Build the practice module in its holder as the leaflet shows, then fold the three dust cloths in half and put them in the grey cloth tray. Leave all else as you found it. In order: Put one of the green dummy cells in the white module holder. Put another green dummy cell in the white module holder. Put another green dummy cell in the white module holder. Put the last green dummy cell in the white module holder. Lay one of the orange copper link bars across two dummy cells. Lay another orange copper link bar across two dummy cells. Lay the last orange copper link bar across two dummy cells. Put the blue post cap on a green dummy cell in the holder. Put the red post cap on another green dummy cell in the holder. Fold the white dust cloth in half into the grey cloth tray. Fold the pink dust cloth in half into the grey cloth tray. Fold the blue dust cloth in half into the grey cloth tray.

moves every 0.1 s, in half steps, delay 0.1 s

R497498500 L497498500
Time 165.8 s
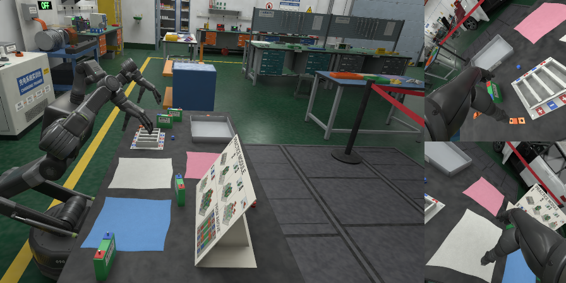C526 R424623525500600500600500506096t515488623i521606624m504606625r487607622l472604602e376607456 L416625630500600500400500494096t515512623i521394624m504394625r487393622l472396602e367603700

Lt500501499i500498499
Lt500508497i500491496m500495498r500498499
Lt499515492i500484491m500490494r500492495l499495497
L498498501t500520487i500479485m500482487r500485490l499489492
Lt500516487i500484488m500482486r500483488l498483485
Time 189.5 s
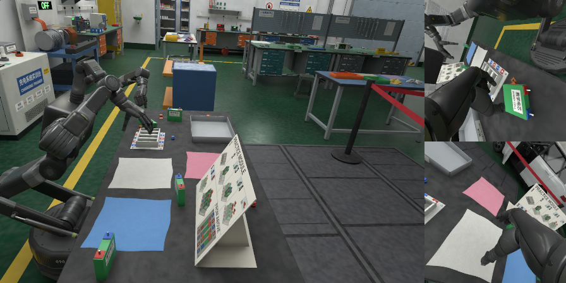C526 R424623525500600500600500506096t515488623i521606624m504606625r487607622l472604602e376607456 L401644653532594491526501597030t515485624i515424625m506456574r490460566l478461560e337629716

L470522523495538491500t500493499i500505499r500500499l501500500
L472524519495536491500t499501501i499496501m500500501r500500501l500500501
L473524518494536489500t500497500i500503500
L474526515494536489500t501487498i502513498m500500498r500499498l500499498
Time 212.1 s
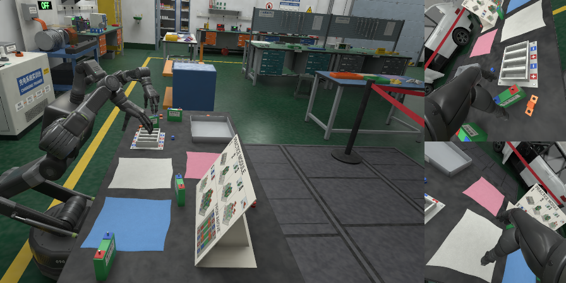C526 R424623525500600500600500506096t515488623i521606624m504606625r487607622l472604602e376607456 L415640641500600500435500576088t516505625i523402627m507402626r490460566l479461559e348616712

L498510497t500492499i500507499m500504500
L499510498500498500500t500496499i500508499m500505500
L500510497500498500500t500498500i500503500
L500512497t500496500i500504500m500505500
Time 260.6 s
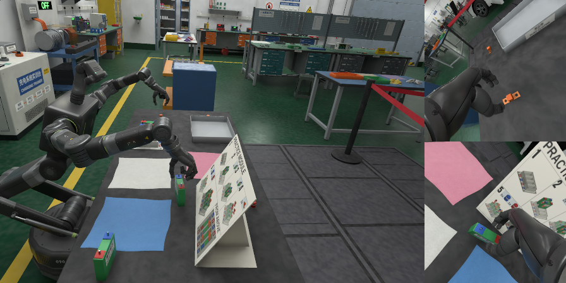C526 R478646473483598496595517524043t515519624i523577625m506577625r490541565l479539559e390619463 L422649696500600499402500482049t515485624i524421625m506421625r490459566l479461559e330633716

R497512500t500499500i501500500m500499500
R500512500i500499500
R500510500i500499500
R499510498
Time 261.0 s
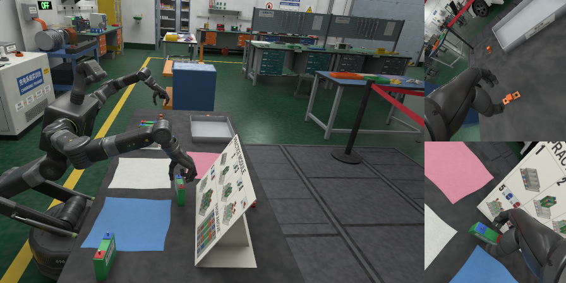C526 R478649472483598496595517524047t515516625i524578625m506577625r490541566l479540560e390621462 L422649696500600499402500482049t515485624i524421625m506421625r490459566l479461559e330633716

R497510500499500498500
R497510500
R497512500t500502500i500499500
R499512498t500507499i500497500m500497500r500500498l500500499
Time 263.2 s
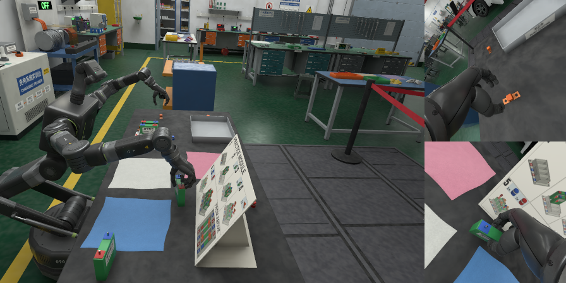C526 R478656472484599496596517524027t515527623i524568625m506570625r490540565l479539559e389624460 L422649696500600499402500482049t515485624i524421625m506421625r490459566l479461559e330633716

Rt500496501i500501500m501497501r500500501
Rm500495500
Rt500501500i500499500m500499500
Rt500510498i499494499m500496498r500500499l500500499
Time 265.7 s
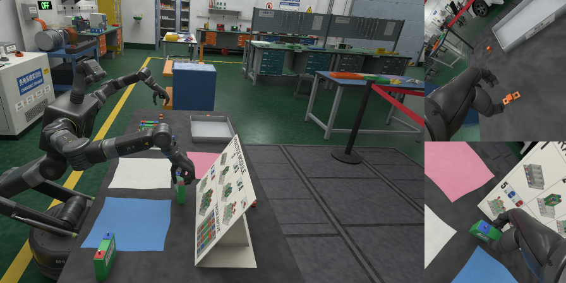C526 R478652472484599496596517524022t515528624i524566625m506566625r490543556l478542551e389621461 L422649696500600499402500482049t515485624i524421625m506421625r490459566l479461559e330632716

R489462506
R478444517
R470444530
R466456538500508500500
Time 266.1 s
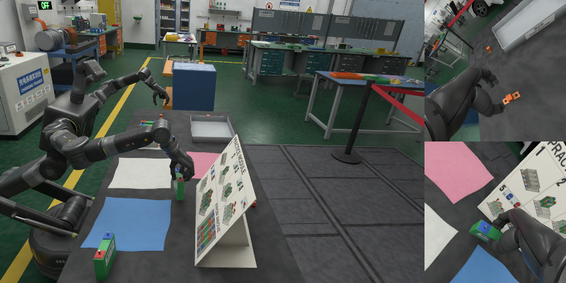C526 R477647473484599496596517524022t515528624i524566625m506566625r490543556l478542551e389620461 L422649696500600499402500482049t515485624i524421625m506421625r490459566l479461559e330632716

R469472542500516500500
R472486542500524500500
R472490542500530500500e488488491
R466492551500532500500
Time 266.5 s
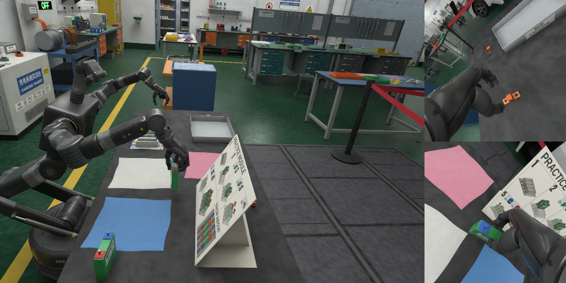C526 R471641481484599497597517515022t515528624i524566625m506566625r490543556l478542551e386618459 L422649696500600499402500482049t515485624i524421625m506421625r490459566l479461559e330632716

R459492562500534500500
R454494568500534500500
R455492570500534500500
R455494570501532502500
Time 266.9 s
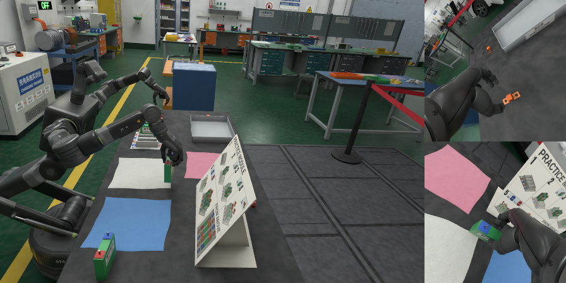C526 R464641492484599500598516494022t515528624i524566625m506566625r490543556l478542551e383617458 L422649696500600499402500482049t515485624i524421625m506421625r490459566l479461559e330633716

R455494570501532502500
R455494570500534500500e512480516
R455492570500534500500e517474522
R455492570500534500500e521472527
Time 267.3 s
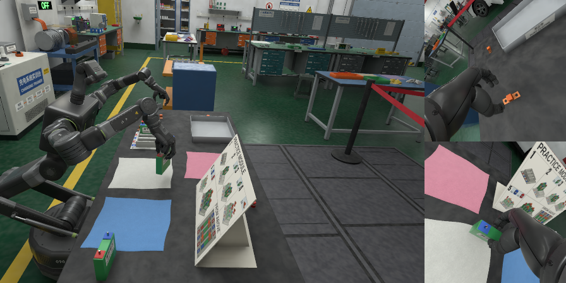C526 R456640506484599504595516473022t515528624i524566625m506566625r490543556l478542551e385614459 L422649696500600499402500482049t515485624i524421625m506421625r490459566l479461559e330633716

R454494568500532500500
R454494568500532500500
R455494570500532500500e527464542
R457492569501534502500e517444545
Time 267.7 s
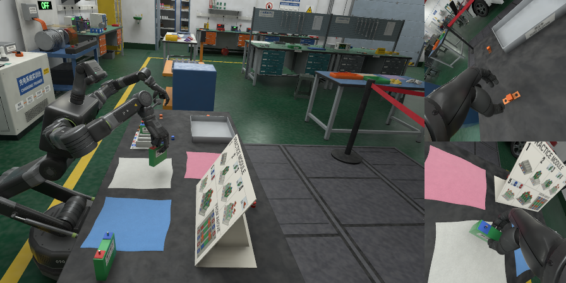C526 R448640519486599507587516453022t515528624i524566625m506566625r490543556l478542551e389609465 L422649696500600499402500482049t515485624i524421625m506421625r490459566l479461559e330633716

R459492565501534502500e509434548
R460494563500534500500e505428556
R465496562500532500500e511440560
R466494567500530500500e517452565
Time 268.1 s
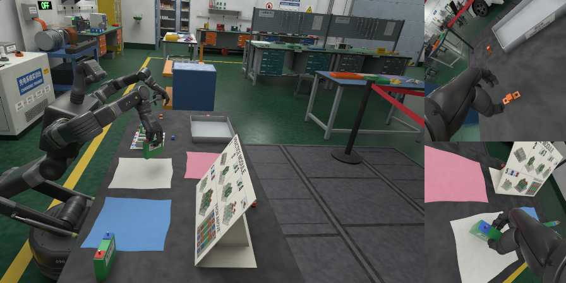C526 R440639532488599510574516435022t515528624i524566625m506566625r490543556l478542551e391598474 L422649696500600499402500482049t515485624i524421625m506421625r490459566l479461559e330633716

R466496571500528500500e522462569
R469496574500528500500e517456578
R471494578500530500500e513452586
R471496578500530500500e513462583
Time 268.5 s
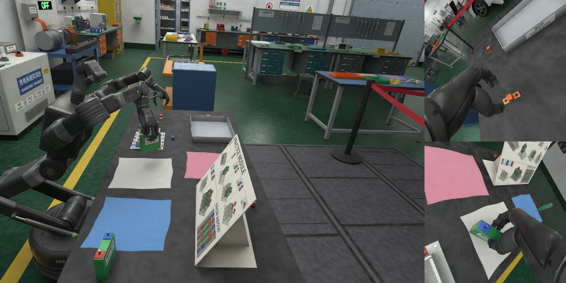C526 R434639546490599512561515422022t515528624i524566625m506566625r490543556l478542551e394589487 L422649696500600499402500482049t515485624i524421625m506421625r490459566l479461559e330633716

R473496576502530499500e516474583
R473498576502530499500e516482583
R473498576500530500500e504474590
R473496576500530500500e493468596
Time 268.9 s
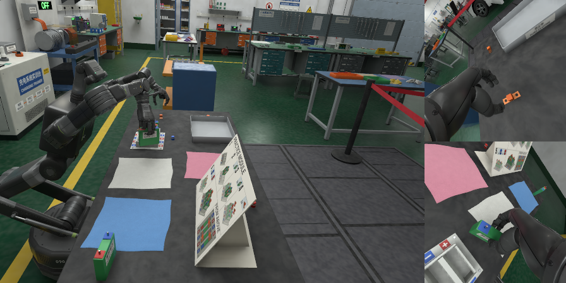C526 R429639561493599514544515411022t515528624i524566625m506566625r490543556l478542551e397583503 L422649696500600499402500482049t515485624i524421625m506421625r490459566l479461559e330633716

R473496576500532500500e491472593
R474494568502532499500e497486581
R476496561502532499500e499496574
R480500556503528500500
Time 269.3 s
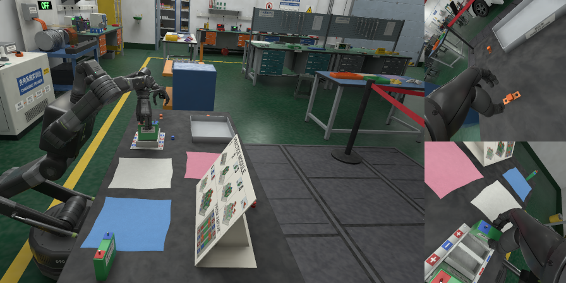C526 R425639576496599514524515404022t515528624i524566625m506566625r490543556l478542551e396578520 L422649697500600499402500482049t515485624i524421625m506421625r490459566l479461559e330632716

R483500556501522502500
R484504555500512500500e510518558
R486508554e517528552
R490510543e520532540
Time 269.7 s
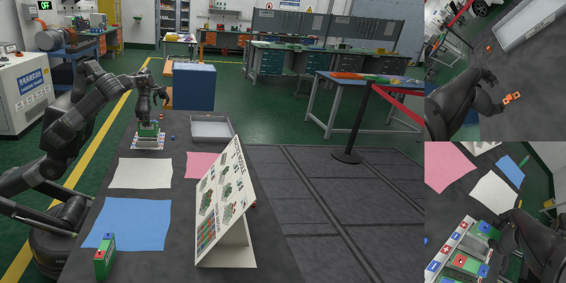C526 R422640587498599515509515402022t515528624i524566625m506566625r490543556l478542551e396579532 L422649696500600499402500482049t515485624i524421625m506421625r490459566l479461559e330633716

R496508531e516526531
R497504515
R496500505
hold
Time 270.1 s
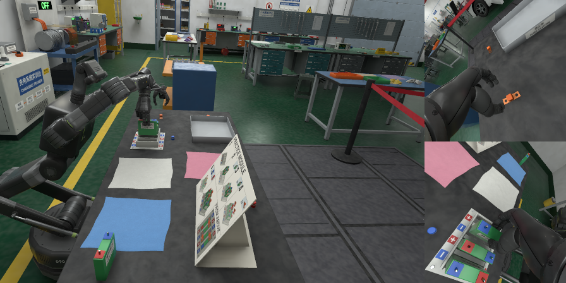C526 R421642594499599515509515402022t515528624i524566625m506566625r490543556l478542551e399584537 L422649696500600499402500482049t515485624i524421625m506421625r490459566l479461559e330633716

hold
hold
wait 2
R499496496
hold
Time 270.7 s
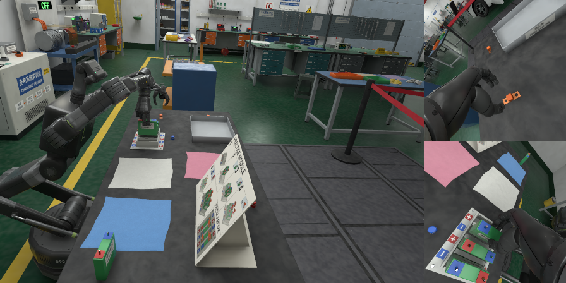C526 R421642594499599515510515402022t515528624i524566625m506566625r490543556l478542551e399584538 L422649696500600499402500482049t515485624i524421625m506421625r490459566l479461559e330633716

R499496496
hold
hold
R499498498
R499502498502502499500
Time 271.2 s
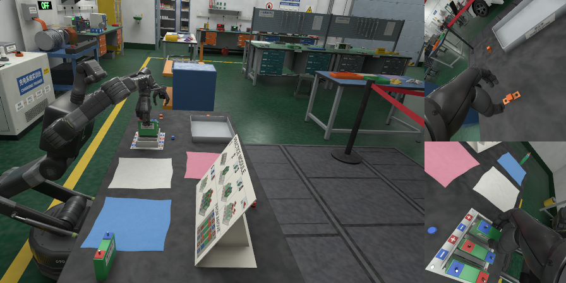C526 R421642594499599515510515402022t515528624i524566625m506566625r490543556l478542551e399584537 L422649696500600499402500482049t515485624i524421625m506421625r490459566l479461559e330633716

R499508498
R499510498e511514501
R499510498e516520501
R499508498501500502500e517522502
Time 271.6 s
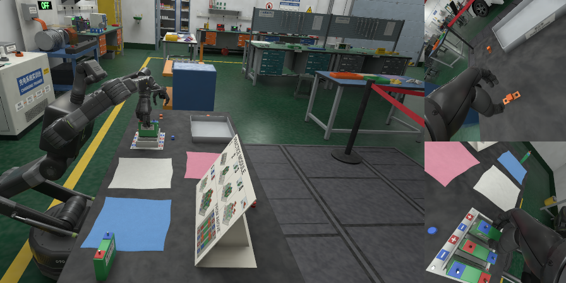C526 R421644594499599516509516402022t515528624i524566625m506566625r490543556l478542551e400585537 L422649696500600499402500482049t515485624i524421625m506421625r490459566l479461559e330633716

R499508498e514520502
R499508498
R499510498
R498510497
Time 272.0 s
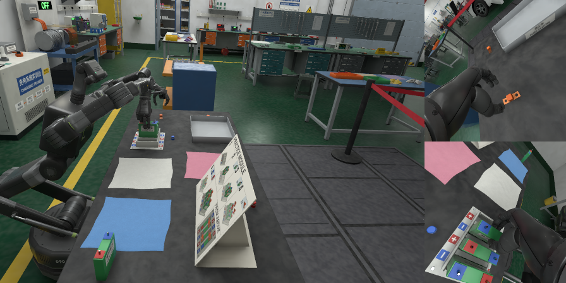C526 R421647594499599516509516402022t515528624i524566625m506566625r490543556l478542551e403589537 L422649696500600499402500482049t515485624i524421625m506421625r490459566l479461559e330633716

R498510497
R498510497
R499510498
R499510498
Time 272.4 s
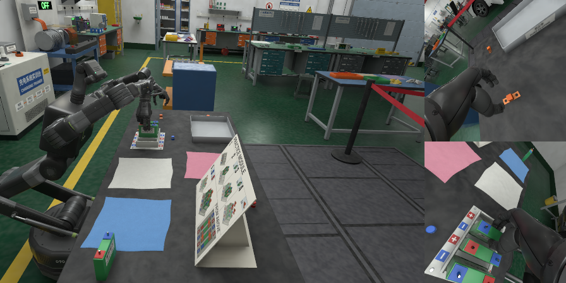C526 R421649594499599516509516402022t515528624i524566625m506566625r490543556l478542551e404590536 L422649696500600499402500482049t515485624i524421625m506421625r490459566l479461559e330633716

R498508497
R498508497
R498508497
R499510498
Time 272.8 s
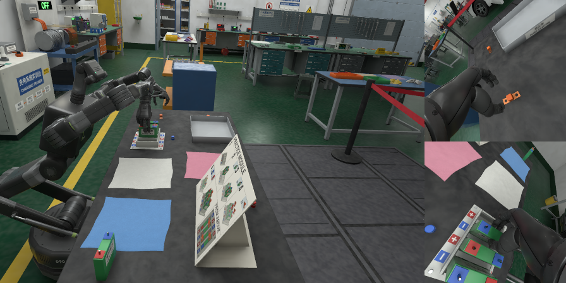C526 R421652594499599516509516402022t515528624i524566625m506566625r490543556l478542551e404591536 L422649696500600499402500482049t515485624i524421625m506421625r490459566l479461559e330633716

R499510498
R499510498t501518494i498490497m500491497
R498506497
hold
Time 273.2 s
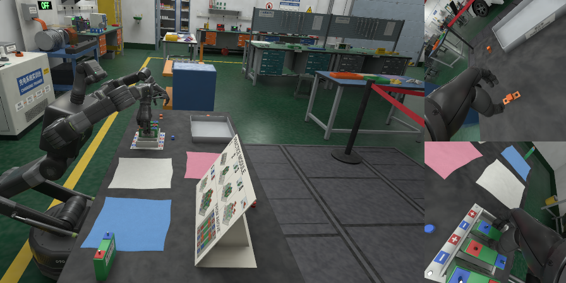C526 R421654594499599516509516402022t515528624i523566625m506566625r490543556l478542551e405592537 L422649696500600499402500482049t515485624i524421625m506421625r490459566l479461559e330633716

R499496498
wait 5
R498498497t501512497i500494499m500494498
Rt500503500i500498500m500499500
Rt500499500i500501500m500501500
Rt500499500i499502500m500502500
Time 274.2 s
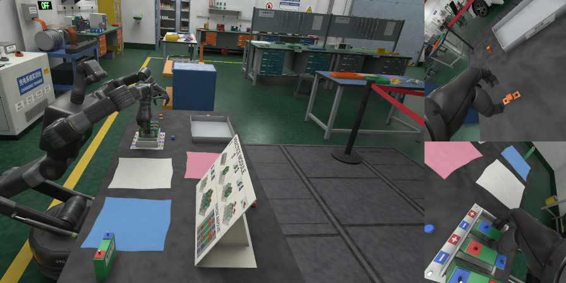C526 R421654594499599516508516402025t515527624i523566625m506567626r490543556l478542551e405592537 L422649696500600499402500482049t515485624i524421625m506421625r490459566l479461559e330633716

Rt500499500i500502500m500502500
hold
R498498497t500499500
Ri500499500
Rt500499499
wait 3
R498474497t500499500i500501500m500501500
R500446493t500497500i500503500m500503500
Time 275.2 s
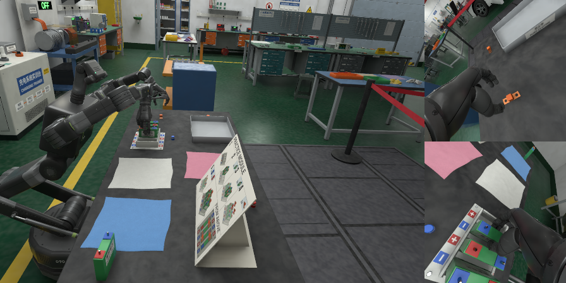C526 R421654594499599516509516402028t515525623i523567625m506569626r490543556l478542551e405592536 L422649696500600499402500482049t515485624i524421625m506421625r490459566l479461559e330633716

R500418477t500493501i500507500m500507500r500498504l501498502
R503410458t500497501i500504500m500503500r500499504l500499503e463442468
R502432438499492498500t500496501i501506500m500505500r500498507l501498506e453432455
R504460424498482497500i501503500m500502499r500500504l500499504e459444440
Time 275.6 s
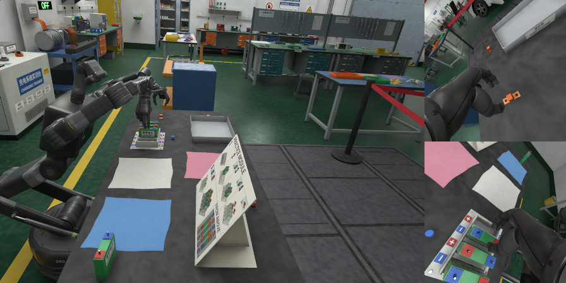C526 R422642591499599516509516402039t514519624i523573625m506574626r490542559l478540553e402586533 L422649697500600499402500482049t515485624i524421625m506421625r490459566l479461559e330633716

R507488404496474498500t501497500i501503500m500503500r500500503l500500503e479474417
R513494389496470498500m500501500r500500502l500500502
R513496379495470496500i500502500m500501500r500500502
R510496379495470496500t500499500m500501500
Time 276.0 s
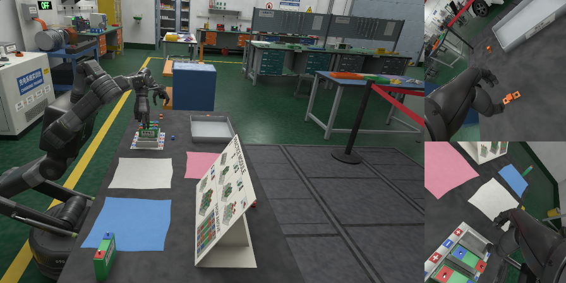C526 R423637574498599514523514404044t515517624i524576625m507577625r490541563l478540558e396579517 L422649696500600499402500482049t515485624i524421625m506421625r490459566l479461559e330633716

R507496378495470496500r500500501l500500501
R509498377495470496500r500499501e467518384
R510496379495470496500
R510496379493470498500t500499500i500501500m500501500
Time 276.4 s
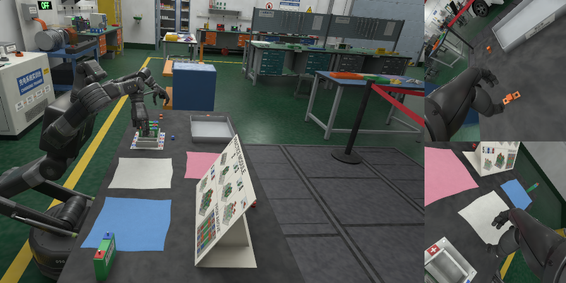C526 R425637551498599511542511410046t515516624i524577625m507577625r490541565l478539559e391581494 L422649696500600499402500482049t515485624i524421625m506421625r490459566l479461559e330633716

R509496377493470498500
R511498376495470496500
R511498376495470496500e438558396
R511498376495470496500m500501500e431562404
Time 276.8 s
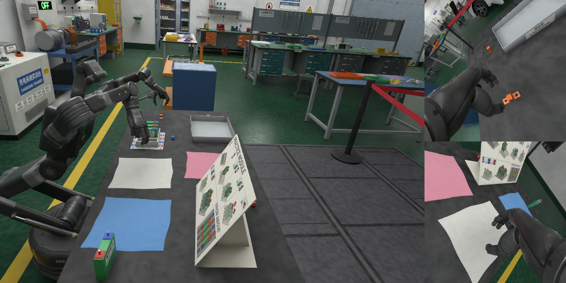C526 R428636527498600507560507420048t515515624i524578625m507578625r490540566l478539559e382590472 L422649696500600499402500482049t515485624i524421625m506421625r490459566l479461559e330633716

R510496379495470496500e429568414
R510498379495470496500t500499500i500501500e432582421
R510498379494470495500e439596431
R510498379494470495500e438598439
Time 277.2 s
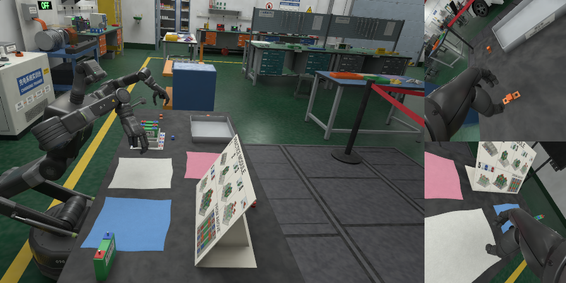C526 R430636504498600504574504433048t515515624i524578625m507579625r490540566l478539559e369603454 L422649696500600499402500482049t515485624i524421625m506421625r490459566l479461559e330633716

R506498377494472495500e441594452
R503500376495474494500
R499500377495476494500
R496500377497478492500
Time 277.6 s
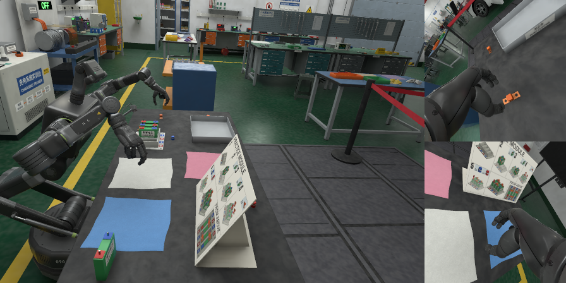C526 R432636481501600500586499448049t515515624i524579625m507579625r490540566l478539559e357621445 L422649696500600499402500482049t515485624i524421625m506421625r490459566l479461559e330633716

R496500380497478492500
R496502380497478492500
R497502378495478491500
R496502377497478490500
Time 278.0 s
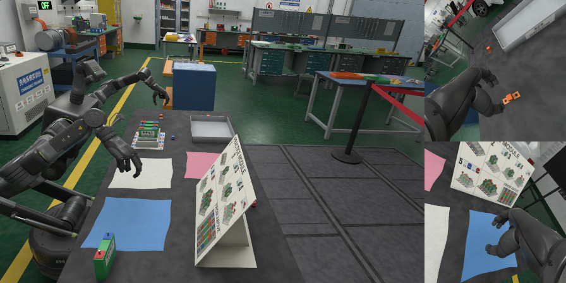C526 R432637458506600499592495461049t515515624i524579625m507579625r490540566l478539559e345632441 L422649696500600499402500482049t515485624i524421625m506421625r490459566l479461559e330633716

R496500377497478490500
R495502378498478491500
R495500378497480492500
R495500378495480491500
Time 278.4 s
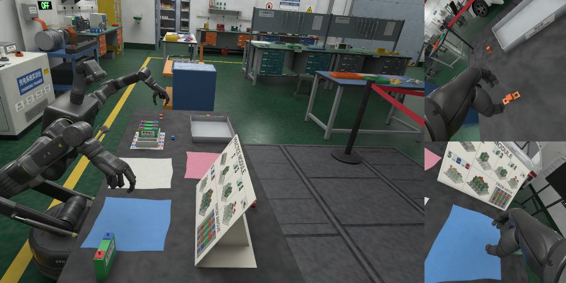C526 R432637434511599500596489475049t515515624i524579625m507579625r490540566l478539559e339637441 L422649696500600499402500482049t515485624i524421625m506421625r490459566l479461559e330633716

R497500378495478491500
R496502380495478491500
R497500388495476491500
R495502395495478491500
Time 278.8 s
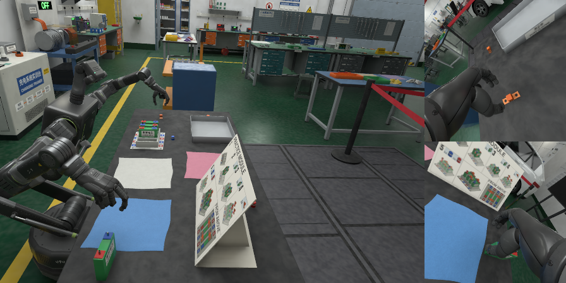C526 R431638411517599500598484489049t515515624i524579625m507579625r490540566l478539559e341635441 L422649696500600499402500482049t515485624i524421625m506421625r490459566l479461559e330633716

R498514408497484492500
R498526418
R499532440
R498530461
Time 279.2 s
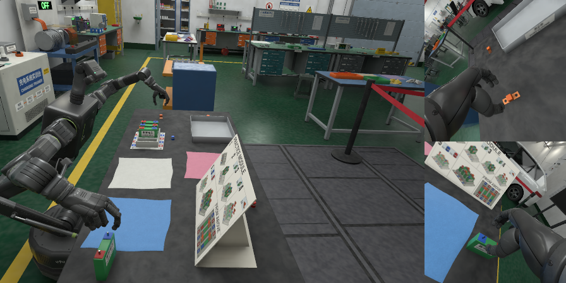C526 R431641393521598501598479501049t515515624i524579625m507579625r490540566l478539559e351628442 L422649696500600499402500482049t515485624i524421625m506421625r490459566l479461559e330633716

R498520481
hold
hold
hold
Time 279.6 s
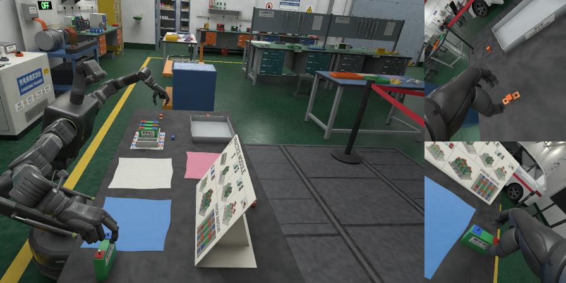C526 R432645387521598501598479500049t515515624i524579625m507579625r490540566l478539559e355626443 L422649696500600500402500482049t515485624i524421625m506421625r490459566l479461559e330633716

hold
hold
R498496504
R496496505
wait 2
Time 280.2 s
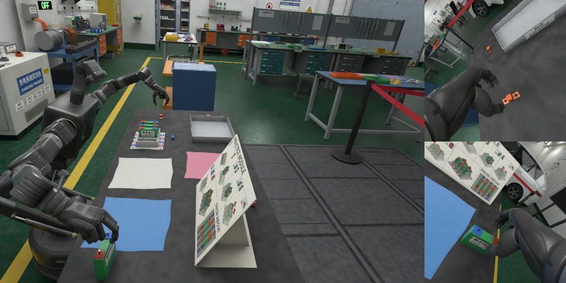C526 R432645388521598500598479500049t515515624i524579625m507579625r490540566l478539559e354627443 L422649696500600500402500482049t515485624i524421625m506421625r490459566l479461559e330633716

hold
Rt500501500i500499500m500499500
R500502503
R501506502
R501510502
R501508502
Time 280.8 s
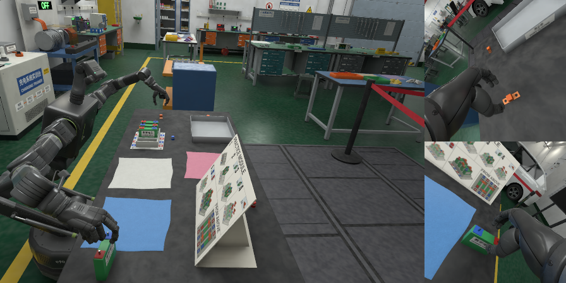C526 R432646388521598500598479500048t515515624i524578625m507578625r490540566l478539559e354627443 L422649696500600500402500482049t515485624i524421625m506421625r490459566l479461559e330633716

R501510504500498500500m500499500
R500510503t500501500i500499500
R500510503
R498508501
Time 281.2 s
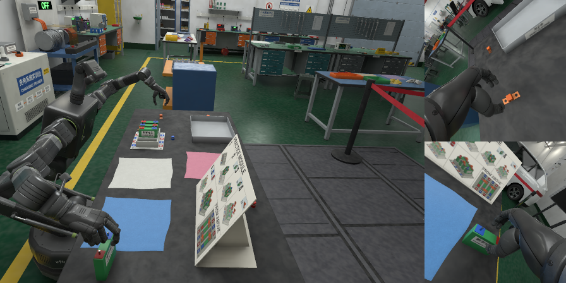C526 R432649388521598500598479501047t515516624i524578625m507578625r490540566l478539559e354628443 L422649696500600500402500482049t515485624i524421625m506421625r490459566l479461559e330633716

R498510501
R498510501
R500510503t500501500m500499500
R500510503t500506499i500497500m500497499l501500499
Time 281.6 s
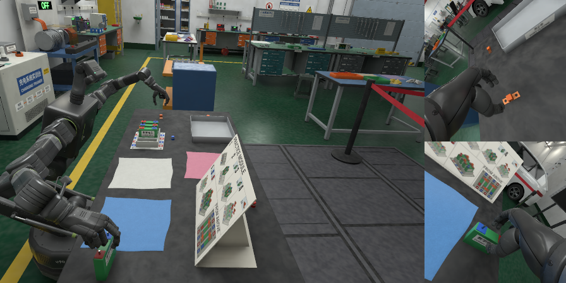C526 R432651388521598500598479501046t515516624i524577625m507577625r490540566l478539559e353629442 L422649696500600500402500482049t515485624i524421625m506421625r490459566l479461559e330633716

R498510501t500501500i500499500m500499500l501500500
R497510500
R498508501
R498508501
